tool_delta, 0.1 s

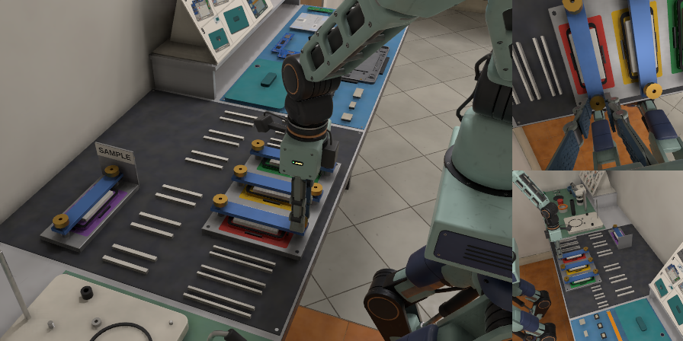R 79 630 675, 0 100 1, 33 -1 94, 25. Base. Camera 1477, 0 62 79, 100 0 0

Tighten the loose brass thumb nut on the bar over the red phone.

R500500500500500501514
